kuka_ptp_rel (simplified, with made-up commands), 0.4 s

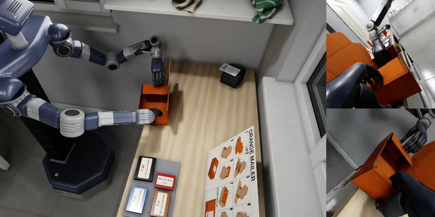R joints 9 90 -117 42 -29 53 89, 625 4 818, 21 5 -98, -13 99 2, 4, tips 13 40 122, 20 58 124, 4 60 124, -12 61 121, -27 65 109. L joints 32 56 -15 54 73 -103 -76, 579 253 884, 10 -33 -94, -25 90 -35, 63, tips 15 -9 125, 21 -86 126, 4 -87 125, -13 -86 121, -28 -87 109. Torso joints 486. Base. Camera 854 -753 1872, -15 63 -76, 98 21 -1

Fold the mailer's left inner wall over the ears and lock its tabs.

R: GRIP(0.0)
L: PTP_REL {A1 -1.32, A2 -1.11, A3 -0.95, A4 0.02, A5 -1.42, A6 1.59, A7 -0.20}
L: GRIP(35.9)
L: SET_thumb({thumb_x 1.0, thumb_y -16.5, thumb_z -1.5})
L: SET_index({index_x 0.0, index_y 8.5, index_z -0.1})
L: SET_middle({middle_x 0.8, middle_y 3.0, middle_z -0.5})
L: SET_ring({ring_x 0.1, ring_y 5.4, ring_z 0.0})
L: SET_little({little_x 0.1, little_y 4.8, little_z 0.0})
